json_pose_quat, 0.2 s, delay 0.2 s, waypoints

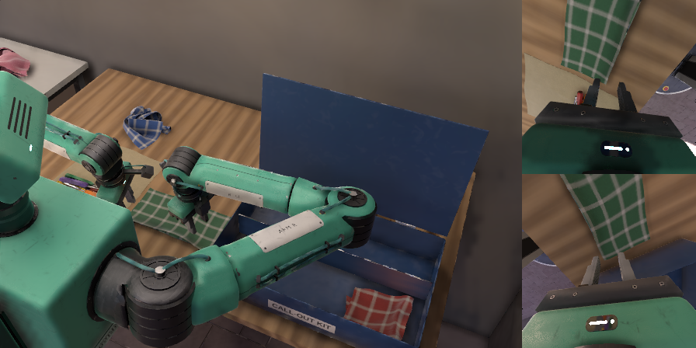R 424 -90 86, 11 -2 -99, 97 -24 11, 34. L 400 105 84, 18 -1 -98, -96 -21 -17, 34. Base. Camera -257 -571 1041, 66 30 -69, 42 -91 1
{"right": {"position": [0.424, -0.090, 0.086], "rotation": [0.044, 0.785, 0.617, 0.037], "gripper": 0.034}, "left": {"position": [0.400, 0.105, 0.084], "rotation": [0.052, -0.775, 0.626, -0.071], "gripper": 0.034}, "base": [0.000, 0.000, 0.000]}

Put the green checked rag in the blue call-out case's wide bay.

{"right": {"position": [0.453, -0.088, 0.093], "rotation": [0.026, 0.858, 0.512, 0.010], "gripper": 0.038}, "left": {"position": [0.398, 0.102, 0.090], "rotation": [0.046, -0.849, 0.520, -0.083], "gripper": 0.038}, "base": [0.001, 0.000, 0.001]}
